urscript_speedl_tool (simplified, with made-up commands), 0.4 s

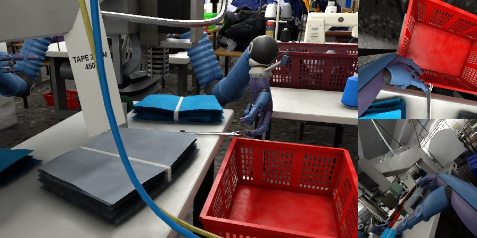R -449 171 1042, 99 -4 -14, -14 -10 -98, 116, tips 15 -27 139, 23 111 142, 6 111 142, -11 111 137. L 192 335 948, -54 50 -67, -48 -84 -25, 35, tips 15 -16 144, 24 -66 142, 6 -66 142, -9 -31 71. Camera 563, 0 32 95, 100 0 0

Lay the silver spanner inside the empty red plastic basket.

right: speedl(in_tool([0.000, 0.000, 0.000, 0.00, 0.00, 0.00]), a=5)
right: rq_move(0)
right: set_thumb([0.000, 0.000, 0.000])
right: set_index([0.000, 0.000, 0.000])
right: set_middle([0.000, 0.000, 0.000])
right: set_ring([0.000, 0.000, 0.000])
left: speedl(in_tool([-0.010, -0.008, 0.032, 0.17, 0.26, -0.51]), a=5)
left: rq_move(179)
left: set_thumb([0.000, 0.000, 0.000])
left: set_index([0.000, 0.000, 0.000])
left: set_middle([0.000, 0.000, 0.000])
left: set_ring([0.000, 0.000, 0.000])
